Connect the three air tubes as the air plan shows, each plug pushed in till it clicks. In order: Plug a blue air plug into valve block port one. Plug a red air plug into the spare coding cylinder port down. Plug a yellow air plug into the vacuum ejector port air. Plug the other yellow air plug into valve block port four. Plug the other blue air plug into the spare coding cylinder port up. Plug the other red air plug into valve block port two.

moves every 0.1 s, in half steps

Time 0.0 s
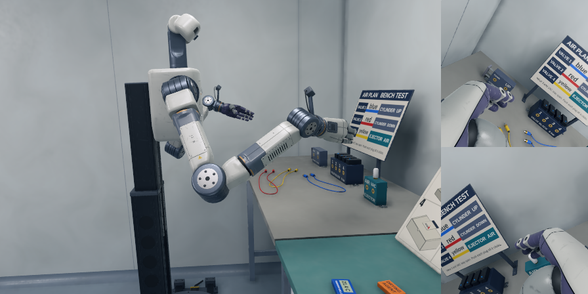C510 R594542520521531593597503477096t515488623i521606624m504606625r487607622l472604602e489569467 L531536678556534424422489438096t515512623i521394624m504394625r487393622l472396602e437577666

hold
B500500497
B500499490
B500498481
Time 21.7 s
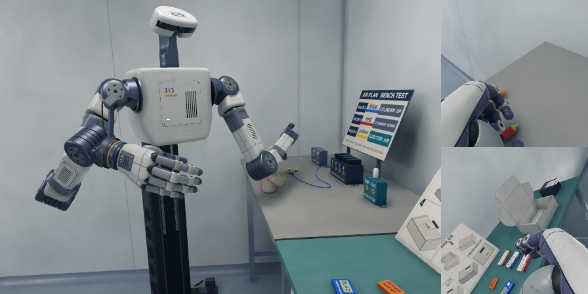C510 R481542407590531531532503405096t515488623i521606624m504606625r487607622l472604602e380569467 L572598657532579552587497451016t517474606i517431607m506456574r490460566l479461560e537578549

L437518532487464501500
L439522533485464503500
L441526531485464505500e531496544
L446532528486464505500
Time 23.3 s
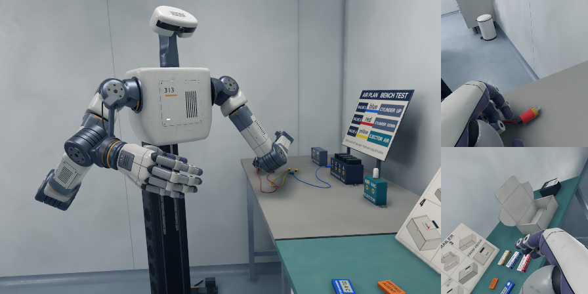C510 R481541407590531531532503405096t515488623i521606624m504606625r487607622l472604602e380569467 L553611667501590544600500497016t517474606i517431607m506456574r490460566l479461560e550575567

L486502515500494500500
L480504522500494500500
L480506522500494500500
L480504522500494500500
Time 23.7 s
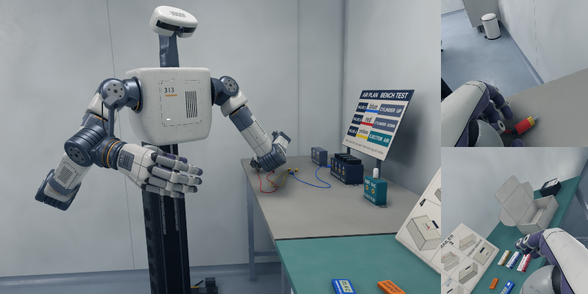C510 R481541407590531531532503405096t515488623i521606624m504606625r487607622l472604602e380569467 L549612671499590544600500502016t517474606i517431607m506456574r490460566l479461560e550575571

L483506519500494500500
L491512512
L495518505
L500522500
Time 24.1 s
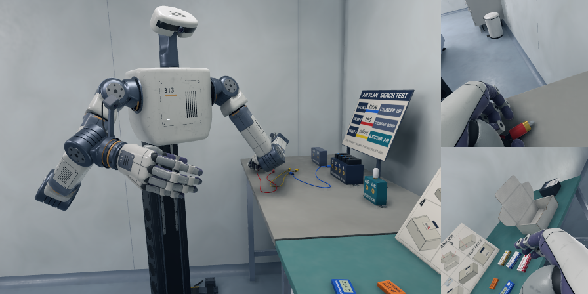C510 R481541407590531531532503405096t515488623i521606624m504606625r487607622l472604602e380569467 L547614673498590544600500504016t517474606i517431607m506456574r490460566l479461560e550576573

L500520498
L500514500
hold
hold
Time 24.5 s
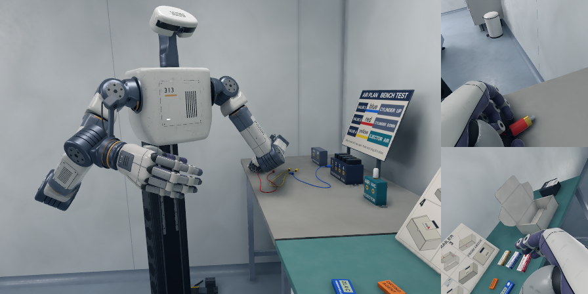C510 R481542407590531531532503405096t515488623i521606624m504606625r487607622l472604602e380569467 L547616673498590544600500504016t517475606i517431607m506456574r490460566l479461560e549576573

L500502500
hold
Lt500496500i500504500
L499502506498496500500t500495500
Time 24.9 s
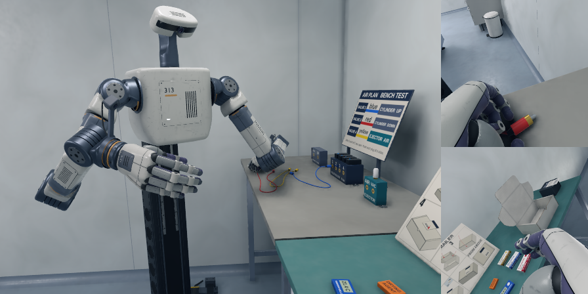C510 R481542407590531531532503405096t515488623i521606624m504606625r487607622l472604602e380569467 L547616673498590544600500504014t517473606i517433607m506456574r490460566l479461560e549576573

L495502511498494500500i500505500
L495502511500492500500i500505500
L497502505500492500500
Lt500499501i500504501
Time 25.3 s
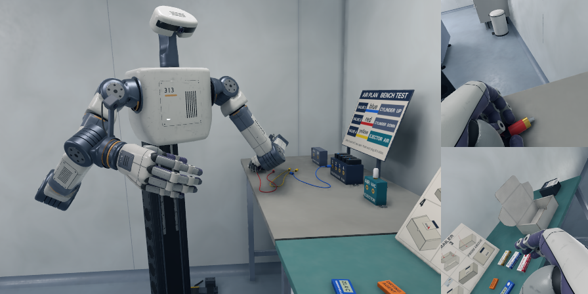C510 R481542407590531531532503405096t515488623i521606624m504606625r487607622l472604602e380569467 L546616675496590543600500509007t517469606i518438607m506456574r490460566l479461560e550575576

Lt500498501i500505501
Lt500497500
Lt500496500i501505500
L502504500t500499499i500502499l500500499
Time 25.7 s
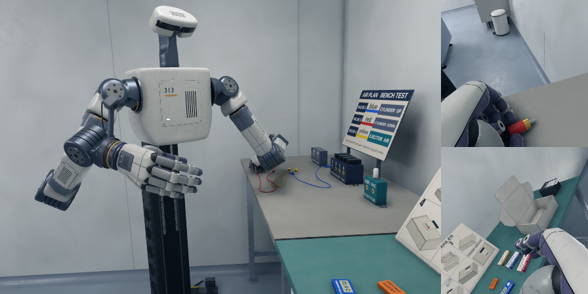C510 R481542407590531531532503405096t515488623i521606624m504606625r487607622l472604602e380569467 L546616675496590543600500510003t517467607i518442609m506456574r490460566l479461560e550575576

Lt501496498i501505497m500500498r500500498l500500498
Lt501491496i502510495m500500497r500500497l501500497
L502502500t501489495i502511494m500500497
L502494500500502500500t502485493i503514492m500500497r500500497l501500497
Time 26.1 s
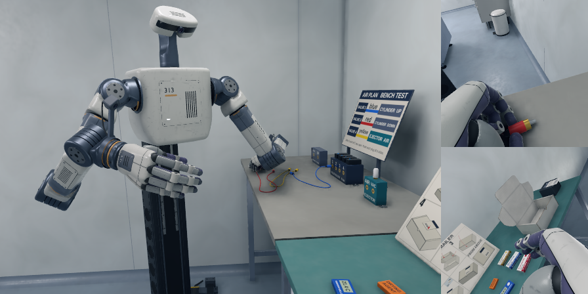C510 R481542407590531531532503405096t515488623i521606624m504606625r487607622l472604602e380569467 L546616675496590543600500510002t518467606i519443608m506456571r490460564l479461557e550575576

L502484500502504499500t502485492i503514491m500500497r500500497
L507466504507512496500t501488494i502512493m500500497l500500497
L515450506512522493500t501493497i502508496m500500497r500500497
L528444511514528491500i500507497m500500497l500500498
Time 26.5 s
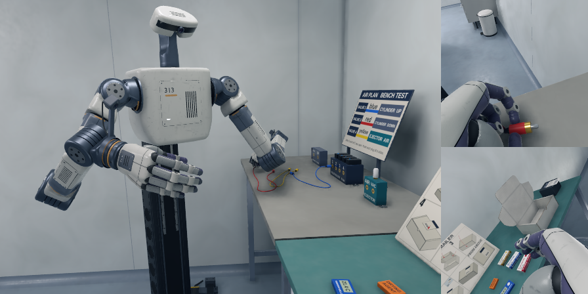C510 R481541407590531531532503405096t515488623i521606624m504606625r487607622l472604602e380569467 L549609676504588548600496499001t516466606i522444608m507456567r491460560l479461554e550576573

L539450516515532489500m500500497r500499497l500499498
L550458522516534492500m500500497
L556468526516536493500
L561476529515538495500i501508496m500499498r499499498l500499499
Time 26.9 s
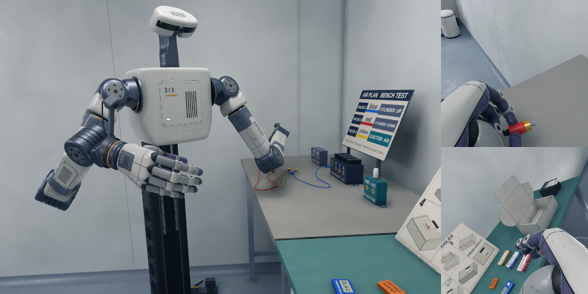C510 R481541407590531531532503405096t515488623i521606624m504606625r487607622l472604602e380569467 L560601681521582554596492474002t517466606i519443608m507456564r491459558l479460552e547577571

L563482529515538495500
L563488527515538497500t501492496i501509495l500499499
L565490528515538499500t501490495i501511494r500499499l500499499e475516519
L565494528512538503500t502488494i502512493r500498499
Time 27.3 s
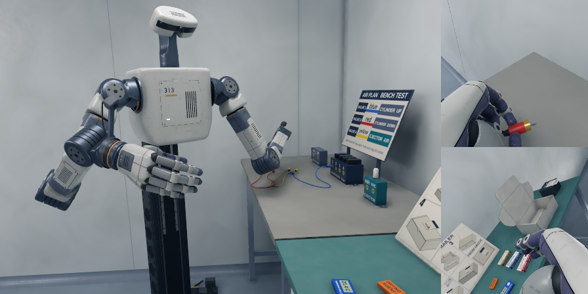C510 R481542407590531531532503405096t515488623i521606624m504606625r487607622l472604602e380569467 L572598686534577554588494453002t517466606i518443608m507455563r490458556l478459551e544579573

L567496530511538505500t502487493i503513492
L567498530509538504500t503485492i503515491
L569500531507540506500t503484491i503516490
L567502528506540508500
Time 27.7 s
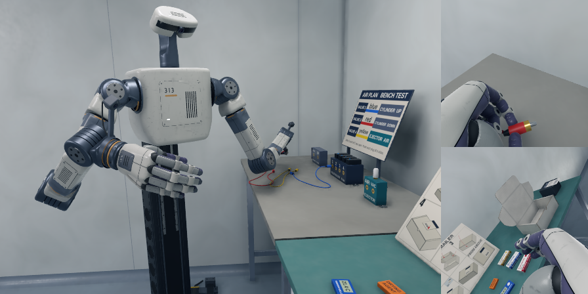C510 R481541407590531531532503405096t515488623i521606624m504606625r487607622l472604602e380569467 L587598692546575547570502428001t517466606i519444608m507455563r490457556l478458551e541581580

L567504530504538509500
L569504531502538511500
L569506531499538512500
L569508529499538514500e498486567
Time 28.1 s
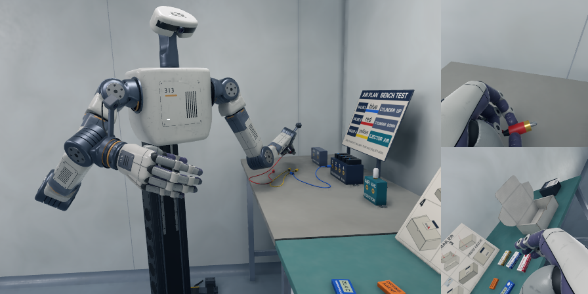C510 R481541407590531531532503405096t515488623i521606624m504606625r487607622l472604602e380569467 L601599698551579535548507413001t516466606i519444608m507455563r490457556l478458551e541580591

L571510529497538514500
L570512527492538515500
L570514527490538514500
L566516524488536516500
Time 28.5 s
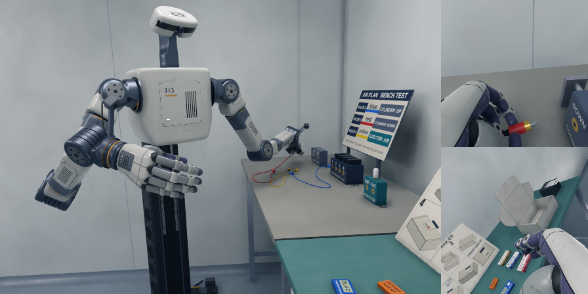C510 R481541407590531531532503405096t515488623i521606624m504606625r487607622l472604602e380569467 L616602702550585518523507403001t516466606i519444608m507455563r490457556l478458551e542574605

L559516520488534516500
L548514513489530512500
L533512508489524510500
L516506504492514506500
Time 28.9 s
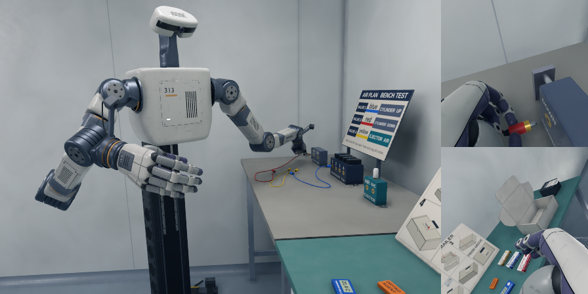C510 R481541407590531531532503405096t515488623i521606624m504606625r487607622l472604602e380569467 L624605704544590502505500400001t516466606i519444608m507455563r490457556l478458551e546566617

L506500501
Lt502487494i502513493
Lt502492497i501508496m500500499
Lt502493497
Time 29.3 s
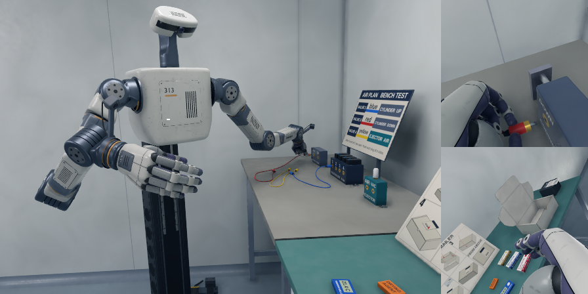C510 R481542407590531531532503405096t515488623i521606624m504606625r487607622l472604602e380569467 L624605704544590501503500400002t517466607i519443609m507455563r490457556l478458551e547564618

hold
L506502499500496502500
L515502497501492506500
L519500496501492506500
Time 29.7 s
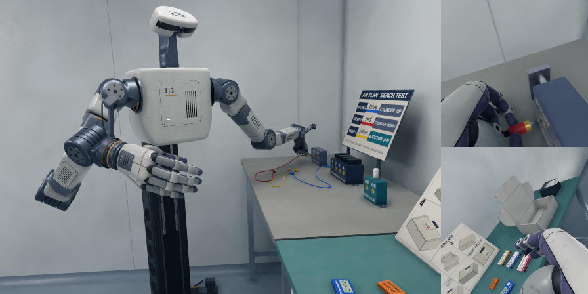C510 R481541407590531531532503405096t515488623i521606624m504606625r487607622l472604602e380569467 L626605704541591503507500400002t517466607i519443609m507455562r490457556l478458551e549563618

L519500498
L513500499500500502500
L510498500
Lt501491495i501509494m500500501
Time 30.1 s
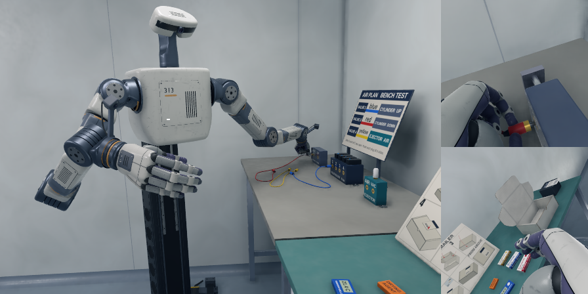C510 R480541407590531531532503405096t515488623i521606624m504606625r487607622l472604602e380569467 L628605704540591503507500400002t517466607i519443609m507455562r490457556l478458551e551560619

L506500499t502489494i502511493
Lt503487494i503512493
Lt503486493i503514492
Lt503485492i503515491
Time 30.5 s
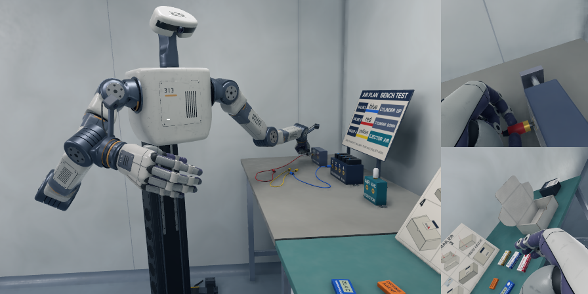C510 R481541407590531531532503405096t515488623i521606624m504606625r487607622l472604602e380569467 L628605704540591503507500400002t516466606i518444608m507455563r490457556l478458551e551560619

Lt503483490i503517489
L508500500t504479487i505520486
L513500499t504478487i505521485
L517498496
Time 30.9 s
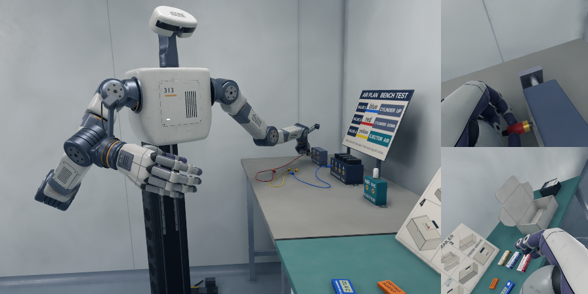C510 R480541407590531531532503405096t515488623i521606624m504606625r487607622l472604602e380569467 L629605704540592503507500400001t515465606i518443608m507455563r490457556l478458551e552559619

L522498495
L524498495
L526498496
L524500495
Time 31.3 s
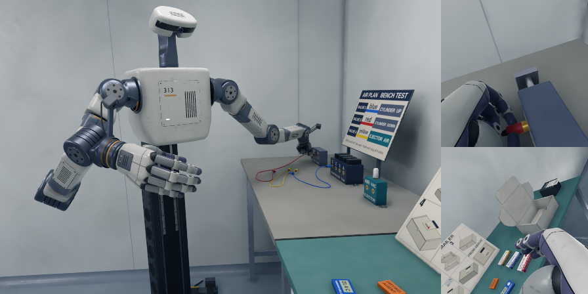C510 R480541407590531531532503405096t515488623i521606624m504606625r487607622l472604602e380569467 L630605704540592503508500400001t514465605i518443608m507455563r490457556l478458551e553558620

L521498497
L511498498
L500500502
L497500503
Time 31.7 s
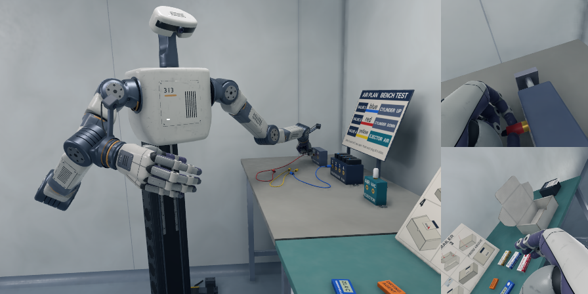C510 R480541407590531531532503405096t515488623i521606624m504606625r487607622l472604602e380569467 L630605704541591503508500400001t515465606i518443608m507455563r490457556l478458551e553558620

L498500501
hold
hold
Lt504481489i504519488m500500499
Lt503486492i503515491m500499498r500499499l500499499
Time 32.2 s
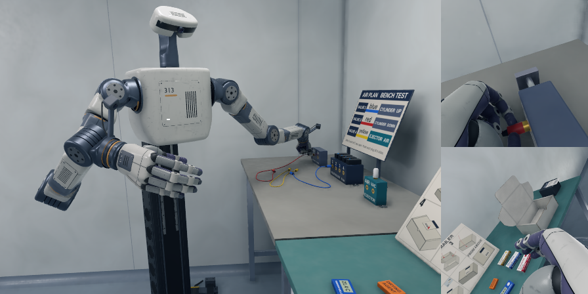C510 R481542407590531531532503405096t515488623i521606624m504606625r487607622l472604602e380569467 L630605704540591503507500400001t515465606i518443608m507455563r490457556l478458551e552558620

Lt503490495i502511494
L500500502r500500499
Lm500500501l500500501
hold
Lr500500501
Lt502488494
Lt503486492i503514492
Lt502491495i502509495
L501500502t500499499i500502499
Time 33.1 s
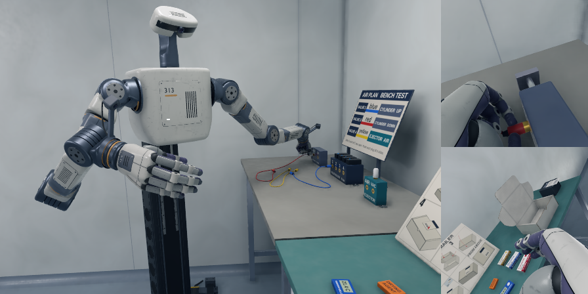C510 R481542407590531531532503405096t515488623i521606624m504606625r487607622l472604602e380569467 L630605704540591503507500400002t516466606i518444608m507454562r490456556l478458551e552558620

L503500503t500502500i500498500r500500499
Lt500504501i499496500
Lt501508500i499491499m500501502r500501501l500501501
Lt501511500i499489499m500502506r500500504l501503503
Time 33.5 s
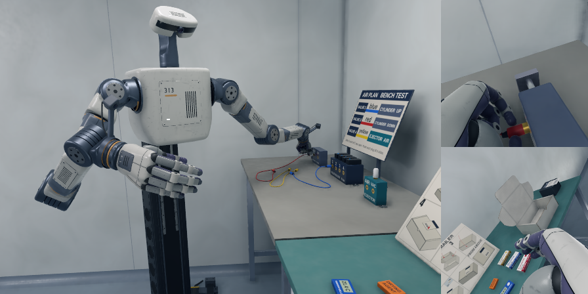C510 R481542407590531531532503405096t515488623i521606624m504606625r487607622l472604602e380569467 L630605705540591503507500400009t515470607i518439608m507455563r490457555l477458551e553558620

Li499492499m500502507r500502504l501501503
Lt501501500m500501507r500502507l501502505
Lm500500506r500501504
Lr500499504l500500502
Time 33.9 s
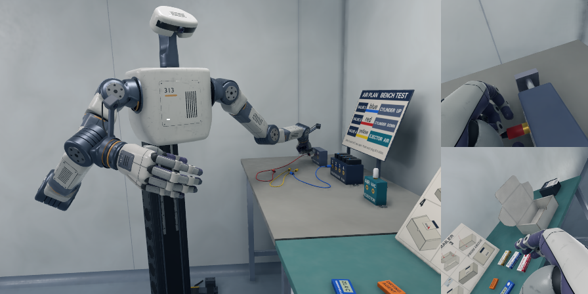C510 R481542407590531531532503405096t515488623i521606624m504606625r487607622l472604602e380569467 L630605705540591503507500400017t516476607i517431607m507457571r490459562l478461556e553558620

L500500498i500501500m500500503r500500502l500500502
hold
Lr500501501l501501503
Lr500501501
Lr500501501
